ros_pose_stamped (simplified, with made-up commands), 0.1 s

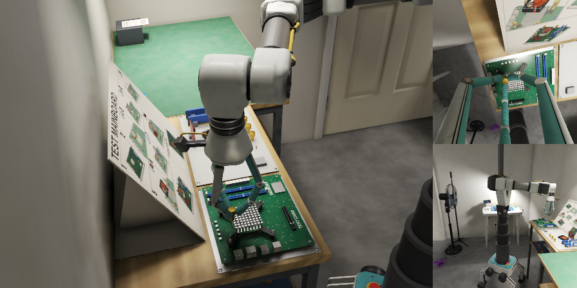R 426 275 93, 0 0 -100, -13 -99 0, 11, tips 0 -11 199, 11 6 199, -10 6 199. Camera 211 796 681, 33 -73 -60, -92 -38 -6
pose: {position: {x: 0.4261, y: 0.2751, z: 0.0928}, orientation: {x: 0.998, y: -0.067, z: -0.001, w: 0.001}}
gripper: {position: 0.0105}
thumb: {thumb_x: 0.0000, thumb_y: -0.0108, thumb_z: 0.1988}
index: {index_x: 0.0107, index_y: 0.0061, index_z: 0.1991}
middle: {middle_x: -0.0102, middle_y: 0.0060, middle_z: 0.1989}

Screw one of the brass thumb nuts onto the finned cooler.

pose: {position: {x: 0.4217, y: 0.3016, z: 0.0788}, orientation: {x: 0.999, y: -0.049, z: 0.002, w: -0.001}}
gripper: {position: 0.0000}
thumb: {thumb_x: 0.0000, thumb_y: -0.0001, thumb_z: 0.1951}
index: {index_x: -0.0041, index_y: -0.0019, index_z: 0.1932}
middle: {middle_x: 0.0038, middle_y: -0.0019, middle_z: 0.1928}
